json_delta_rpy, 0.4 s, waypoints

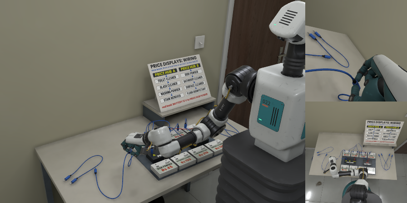R 342 -487 111, 5 -35 -94, 47 -82 33, 2, tips 18 35 106, 19 58 108, 6 45 63, -10 43 56, -22 42 50. Base. Camera 888 498 899, -51 -75 -42, -83 55 2

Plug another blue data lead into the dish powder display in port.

{"arm": {"position": {"x": -29.1, "y": 19.4, "z": 10.0}, "rotation": {"roll": 6.6, "pitch": -14.0, "yaw": -10.0}, "grip": 0.00, "thumb": {"thumb_x": 0.0, "thumb_y": 5.0, "thumb_z": -2.1}, "index": {"index_x": 0.8, "index_y": -6.0, "index_z": -3.1}, "middle": {"middle_x": 0.0, "middle_y": -0.9, "middle_z": 0.7}, "ring": {"ring_x": -0.2, "ring_y": 0.3, "ring_z": -0.1}, "little": {"little_x": 0.4, "little_y": 0.0, "little_z": -0.1}}, "base": {"forward": 0.1, "left": -0.1, "turn_left": 0.0}}
